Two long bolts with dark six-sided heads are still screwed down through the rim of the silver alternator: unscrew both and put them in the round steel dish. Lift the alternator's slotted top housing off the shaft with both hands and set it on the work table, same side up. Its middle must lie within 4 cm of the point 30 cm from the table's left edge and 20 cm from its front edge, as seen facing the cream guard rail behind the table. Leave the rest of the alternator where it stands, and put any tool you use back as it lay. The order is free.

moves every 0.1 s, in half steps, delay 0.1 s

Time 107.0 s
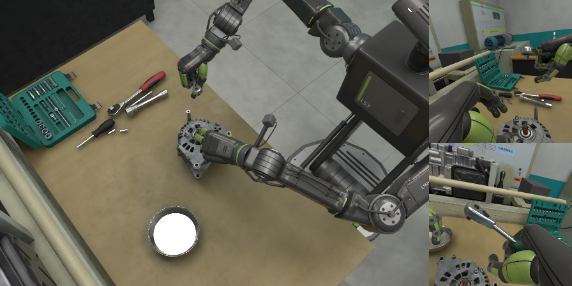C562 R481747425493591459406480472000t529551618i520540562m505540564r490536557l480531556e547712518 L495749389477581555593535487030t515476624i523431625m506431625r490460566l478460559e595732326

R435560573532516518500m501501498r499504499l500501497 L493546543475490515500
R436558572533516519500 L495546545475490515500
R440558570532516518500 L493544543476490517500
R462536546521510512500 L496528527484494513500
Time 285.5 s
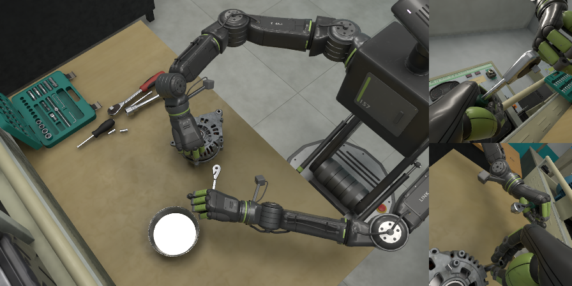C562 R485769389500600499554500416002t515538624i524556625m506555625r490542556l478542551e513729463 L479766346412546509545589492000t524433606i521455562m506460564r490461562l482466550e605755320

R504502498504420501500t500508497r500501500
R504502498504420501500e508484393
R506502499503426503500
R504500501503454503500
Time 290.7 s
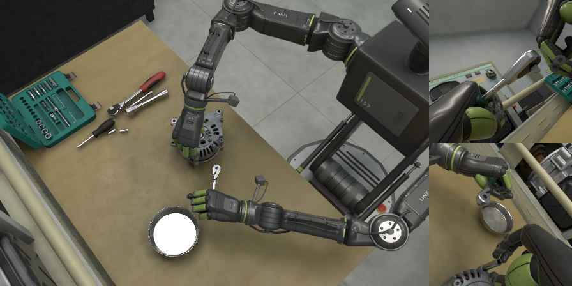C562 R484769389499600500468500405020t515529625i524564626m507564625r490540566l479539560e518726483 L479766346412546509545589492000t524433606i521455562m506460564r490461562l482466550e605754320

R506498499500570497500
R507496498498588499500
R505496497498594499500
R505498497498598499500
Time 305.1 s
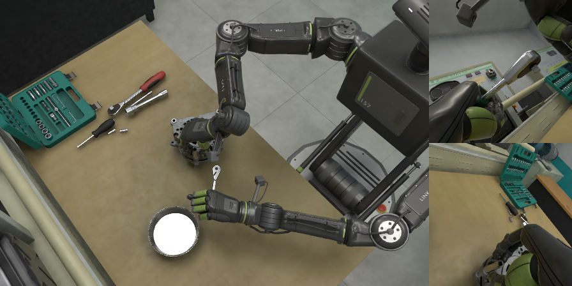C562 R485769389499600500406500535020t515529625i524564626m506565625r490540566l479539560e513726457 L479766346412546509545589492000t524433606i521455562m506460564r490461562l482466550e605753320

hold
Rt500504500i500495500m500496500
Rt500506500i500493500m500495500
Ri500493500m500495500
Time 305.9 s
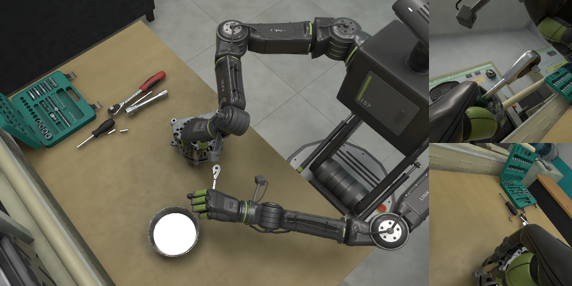C562 R485769389500600500406500535005t515536624i524556626m506557625r490540566l479539559e513726456 L479766346412546509545589492000t524433606i521455562m506460564r490461562l482466550e605753320

R503496500500464500500t501506498m500498499r500500497l501500497
R503496500502422501500m500498499r500500497e506496572
R503496503502398501500t500506498r500500497l500500497
R503496503502392501500t500508498i499494498m500498499r500500497
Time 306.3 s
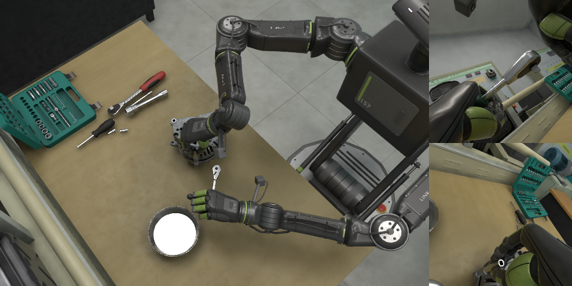C562 R485769389500600501400500499003t516538624i524555626m506556624r490540562l479539556e514726468 L479766346412546509545589492000t524433606i521455562m506460564r490461562l482466550e605754320

R503494500500394503500t500509497m500497499r500500497l500501498
R503496500499396502500r500501497l501501498e521504563
R502496501499402502500l500501498
R500494500499410502500l500501498
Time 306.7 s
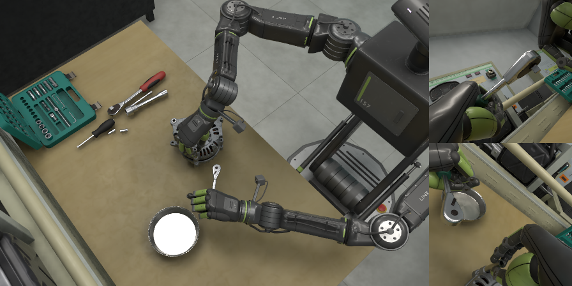C562 R485769389500600501429501429002t515538623i524555625m506556624r491541558l479540553e518727482 L479766346412546509545589492000t524433606i521455562m506460564r490461562l482466550e605754320

R500496500499412502500r499501498
R500496500499414502500
R500496500502414501500t501507498r499501499l500501499
R500498500502408501500r500502499
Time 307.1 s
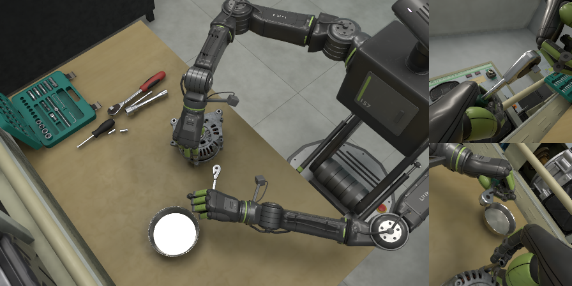C562 R485769389500600500487500401002t515538623i524555625m506556624r490542556l479541551e517729479 L479766346412546509545589492000t524433606i521455562m506460564r490461562l482466550e605754320

R500500500502402501500t501507498
R501498498502398501500e480500404
R501498498502392501500t501507498i499496498
R501498498503390503500t501506498m500497499
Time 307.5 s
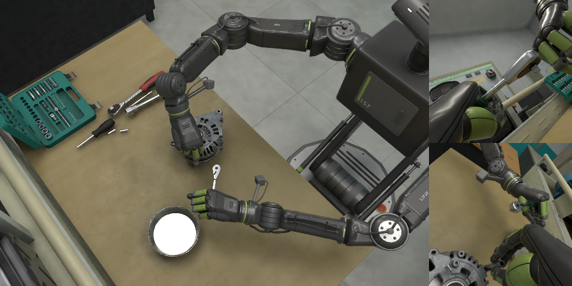C562 R484769389500600500556500417002t515538624i524555625m506556624r490543556l478542551e513730460 L479766346412546509545589492000t524433606i521455562m506460564r490461562l482466550e605754320

R503500500503390503500i499496499
R504498501503416503500t502507498
R504498501503458503500t502508497i498495498
Rt502508498
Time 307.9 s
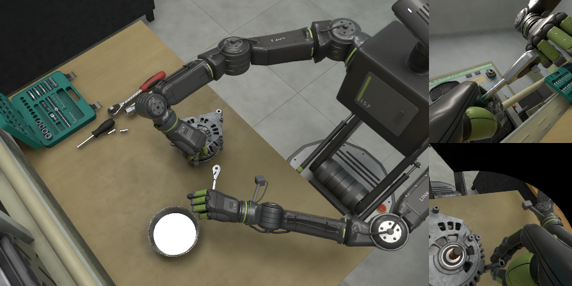C562 R484769388500600499596499471002t515538624i524554625m507556625r490543556l478542551e515727439 L479766345412546509545589492000t524433606i521455562m506460564r490461562l482466550e605754320

Rt502506498i499497498
Rt502504499i499498499m500498499r500500501l500500501
R503498500i499497499
Rt501505499i499496499
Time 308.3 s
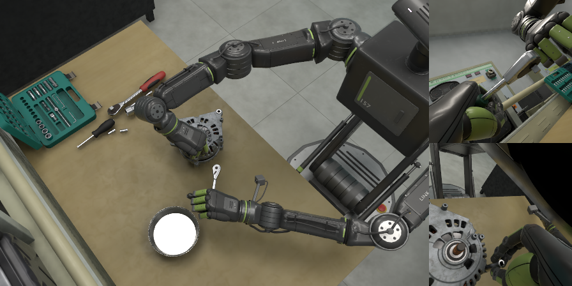C562 R484769389500600500596500473003t516538624i524555625m506556624r490543556l478542551e515727439 L479766346412546509545589492000t524433606i521455562m506460564r490461562l482466550e605754320

hold
R504498501500502500500t500502499i500498499
R504496501500508500500t500499500i500501500m500501500
R504496501500538500500t500497500i500503500m500503500e490506546
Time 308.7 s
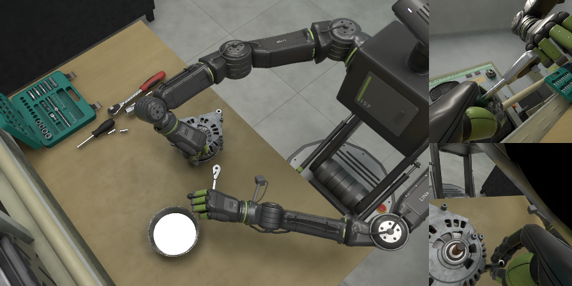C562 R484769389500600500596500471004t516537624i524555625m507556624r490543557l478542552e514727440 L479766346412546509545589492000t524433606i521455562m506460564r490461562l482466550e605754320

R502498501498578499500t500496500i500505500m500505500
R503498503497602500500t500494500i500508500m500507500r500498502l500499502e493514629
R506494502496608499500i500506500m500505501r500499504l500499503
R507492501496606499500m500503501r500498506l501498505
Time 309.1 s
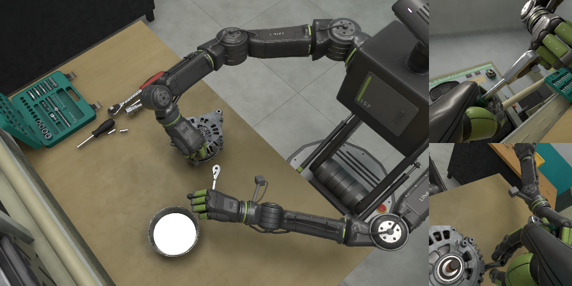C562 R484769389499600501565502424015t516532624i524562625m507562624r490542558l478541553e513730464 L479766346412546509546589492000t524433606i521455562m506460564r490461562l482466550e605754320

R506492499496604499500l501499503
R507496498496598499500m500501500r500500503l500500503
R507496498496592499500r500500502l500500502
R506496499496588499500t499499500r500500502
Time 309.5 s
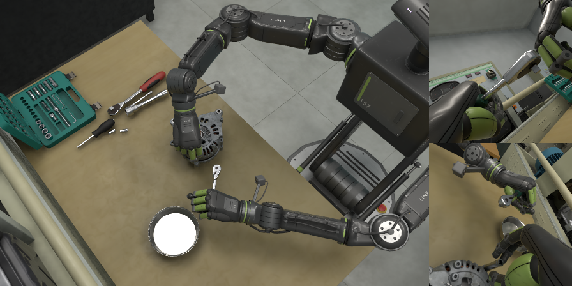C562 R485769389500600501496501400019t516530624i524564625m507564625r490541563l478540557e517729480 L479766346412546509545589492000t524433606i521455562m506460564r490461562l482466550e605754320

R504496498497586500500e508482519
R504496498497584500500r500500502l501500501
R504496498498590499500
R504498498498596499500
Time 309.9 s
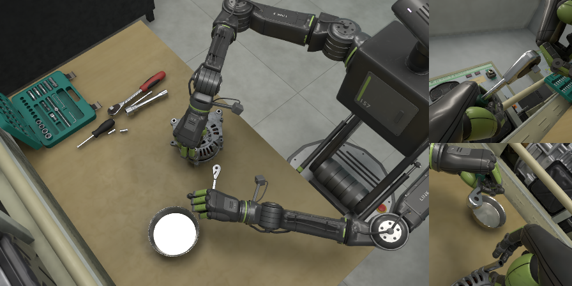C562 R485769389500600500437500423020t515529624i524564625m507564625r490541566l479540559e517726481 L479766346412546509545589492000t524433606i521455562m506460564r490461562l482466550e605754320

R504496498498602499500l500499501
R504498498498606499500
R501498498498608499500
R501500498498610499500
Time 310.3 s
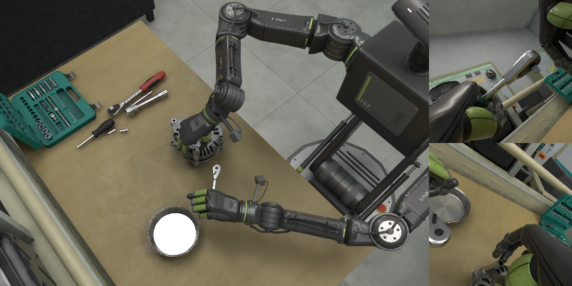C562 R485769389500600499401500487020t515529624i524564625m507564625r490541566l479539560e514726467 L479766346412546509545589492000t524433606i521455562m506460564r490461562l482466550e605754320

R503498500501586498500
R504498501503542500500
hold
hold
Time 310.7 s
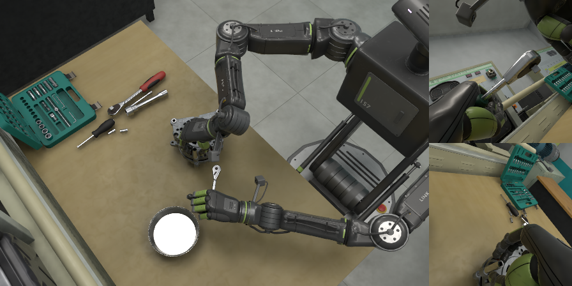C562 R484769389499600500407499536020t515529624i524564625m507564625r490541566l479539560e513726456 L479766345412546509545589492000t524433606i521455562m506460564r490461562l482466550e605754320

R504498501501500498500
hold
hold
hold
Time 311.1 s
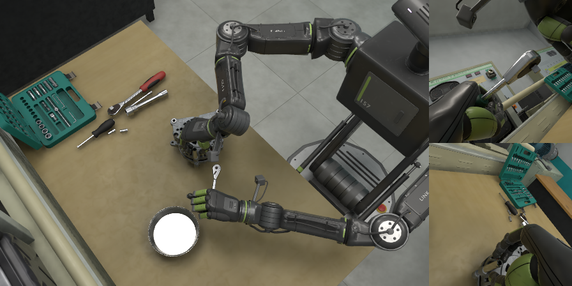C562 R485769389500600500407500536020t515529624i524564625m507564625r490541566l479539560e513726456 L479766346412546509545589492000t524433606i521455562m506460564r490461562l482466550e605754320

hold
R503496500
hold
R503496500
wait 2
Rt500504500i500496500m500495500
hold
Rt500504500i500495500m500495500
Rt500504500i500495500m500495500
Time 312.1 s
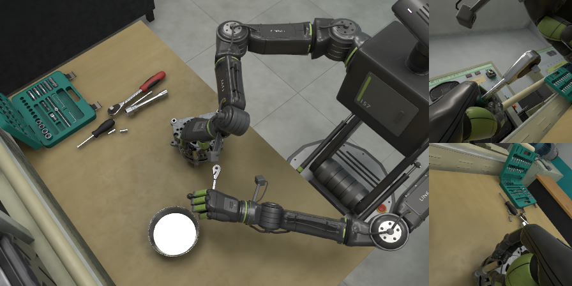C562 R485769389500600500407500536013t515532624i524561625m507560625r490541566l479539560e513726456 L479766346412546509545589492000t524433606i521455562m506460564r490461562l482466550e605754320

Rm500497500
Rt500504500
Rt500503499i499498499m500498499r500500499l500500499
Rt501507498i499496499m499496499r500500497l501500497
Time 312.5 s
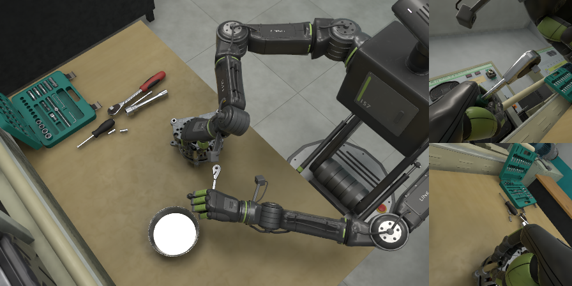C562 R485769389500600500407500536006t515536624i524557625m507557625r490541566l479539560e513726456 L479766346412546509545589492000t524433606i521455562m506460564r490461562l482466550e605754320

R503496500500476500500t501503499i499497499m500498499e501492524
R503496500500434500500t501504499m500498499r500500497l501500497
R503496503502402501500t500505498i499497499m500498499r500500497l500500497
R503496503500392503500t500506498i499496499
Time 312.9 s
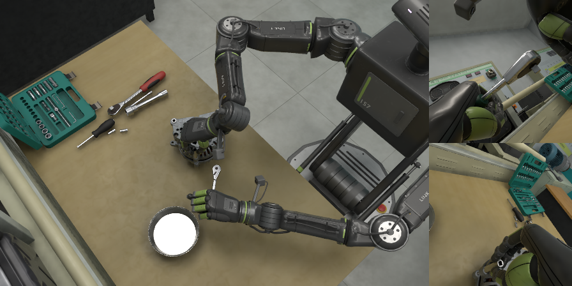C562 R485769389500600500400500505004t516537624i523557625m506555624r490541563l479539556e514726467 L479766345412546509545589492000t524433606i521455562m506460564r490461562l482466550e605754320

R504496501500392503500t499507497i499495498r500500497l500501498e520502586
R503496500500396503500t499508498i499494498m500498499r500500497l501501498
R501496498500402503500m500497499l501501498
R500496500500408500500t500508497r500501497l500501498
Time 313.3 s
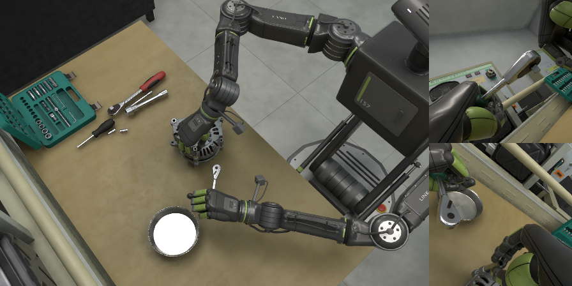C562 R485769389500600501425500433003t515537623i523556625m506555625r490541559l479540553e517727481 L479766346412546509545589492000t524433606i521455562m506460564r490461562l482466550e605754320

R500496500500412500500t501509497m500496498
R500496500499412502500t502508497
R500498500500414500500r499501499l500501499
R500498500502412501500
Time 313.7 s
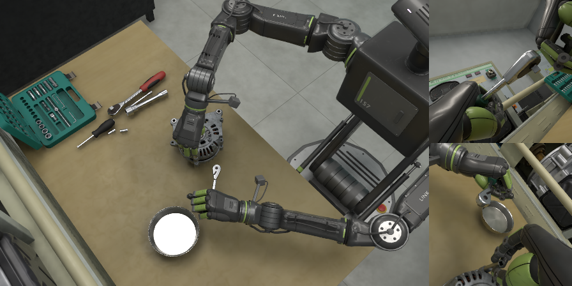C562 R485769389500600500482500402002t515538623i523556625m507555624r491541557l479541552e517729480 L479766346412546509545589492000t524433606i521455562m506460564r490461562l482466550e605754320

R500498500502404501500
R500500500502398501500e481502412
R501500498502394501500
R503498500503392503500
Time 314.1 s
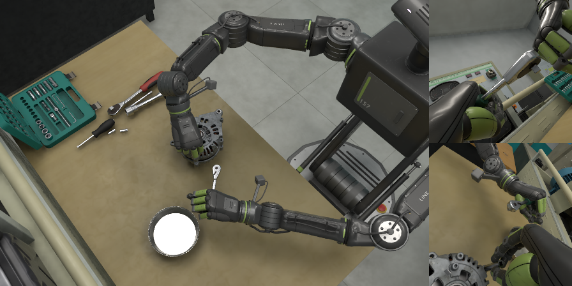C562 R484769389500600500551500414003t515538623i523556625m507555624r490542556l478542551e513730462 L479766346412546509545589492000t524433606i521455562m506460564r490461562l482466550e605754320

R503498500503390503500
R503498500503404503500
R504498501503444503500
hold
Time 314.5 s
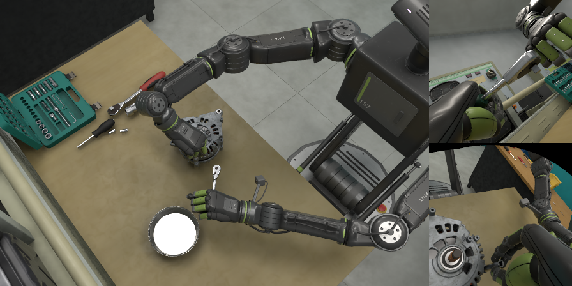C562 R484769388501600499595499470003t515538623i523556625m507555624r490542556l478542551e515727439 L479766345412546509545589492000t524433606i521455562m506460564r490461562l482466550e605754320

Rt500507498r500501499
R503498503502500501500t500505499i500497499m499498499
hold
Rt500505499m500498500
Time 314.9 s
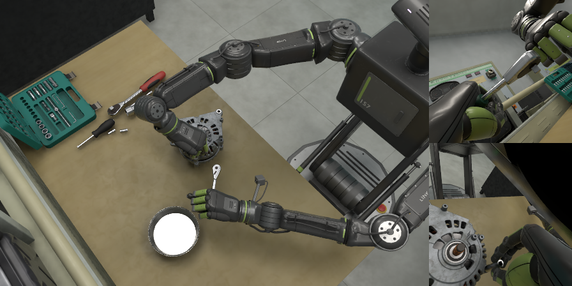C562 R484768389500600500596500473003t514537624i524555625m506555624r490543556l478542551e515727439 L479766346412546509545589492000t524433606i521455562m506460564r490461562l482466550e605754320

R503498500500504500500t500502500i499499500m500499500
R503496500500508500500t500499500i499501500m501500500
R503498503500538500500t500497500i500503500m500502500e491506549
R503498503500578500500t500496500i500505500m500505500
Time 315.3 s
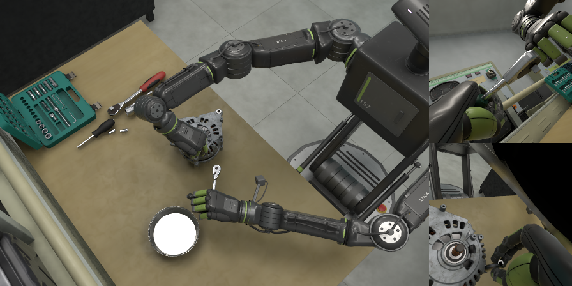C562 R484768388500600500595500467005t514536624i523556625m506556625r490543556l478542551e514728443 L479766346412546509545589492000t524433606i521455562m506460564r490461562l482466550e605754320

R503496503497602500500t501494500i500508500m500508500r500499502l500499501
R504496501496608499500i500506500r500498506l500498505e503514623
R506494499496606499500i500503500r500499505l500499504
R506494499496604499500r500499503l500499503
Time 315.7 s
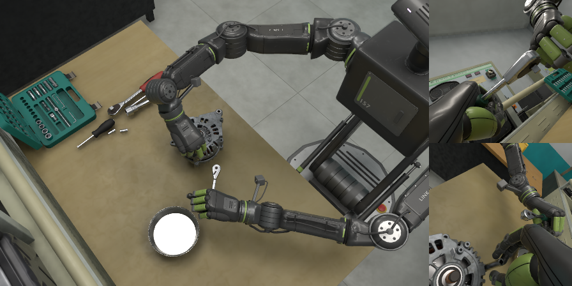C562 R484769389500600501549501413018t515530624i524564625m506563625r490541560l478540554e514730469 L479766346412546509545589492000t524433606i521455562m506460564r490461562l482466550e605754320

R507494498496600499500r500500502l500500502
R506494499496592499500r500500502e514484555
R506494499497586500500r500500502l501500502
R506496499497584500500r500500502
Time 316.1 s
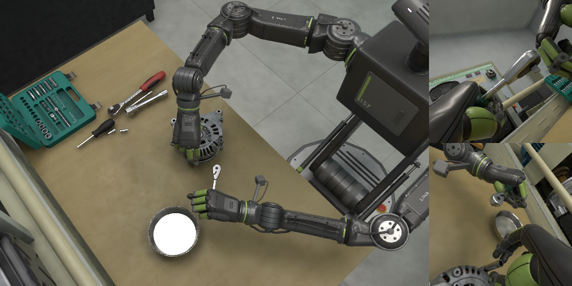C562 R484769389500600501479501402019t515530624i524564625m506564625r490541563l478540556e518728482 L479766346412546509545589492000t524433606i521455562m506460564r490461562l482466550e605754320

R507498498497586500500r500500502l501500502
R504498498498590499500r500500502
R504496498498596499500l500500502
R504496498498602499500r500499501
